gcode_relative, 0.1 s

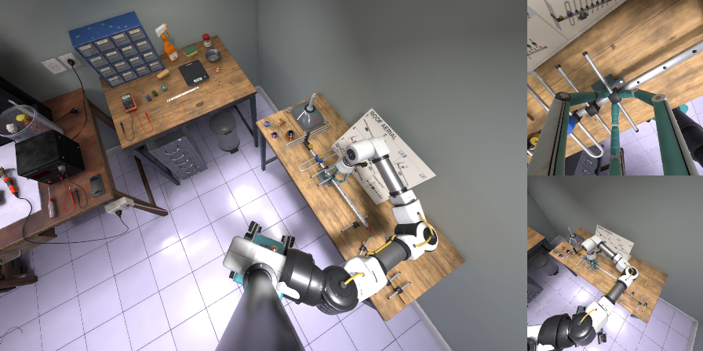R 536 -198 92, 1 1 -100, -98 19 -1, 19, tips 0 -18 198, 11 6 199, -14 8 199. Base. Camera 71 12 1035, 33 14 -93, 36 -93 -1

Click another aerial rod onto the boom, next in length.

G91 G1 X0.0 Y0.0 Z0.0 A0.0 B0.0 C0.0 S1.2
M100 (thumb) 0.0 -11.1 5.0
M100 (index) 14.0 8.7 8.2
M100 (middle) -14.4 7.8 8.5
